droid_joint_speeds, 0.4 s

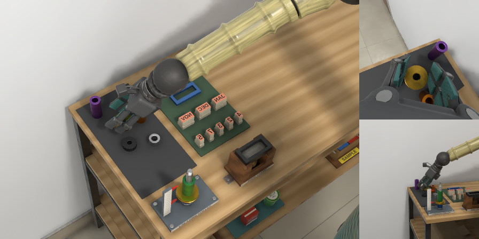R joints 111 13 62 98 78 37 48, 817 212 56, 40 43 -81, 73 -68 -1, 53. Torso joints 533. Camera 101 615 1197, 44 -38 -82, -61 -79 4

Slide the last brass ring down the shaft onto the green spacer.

[0.18, 0.15, 0.11, 0.37, 0.16, 0.01, -0.20, 0.62, 0.000]
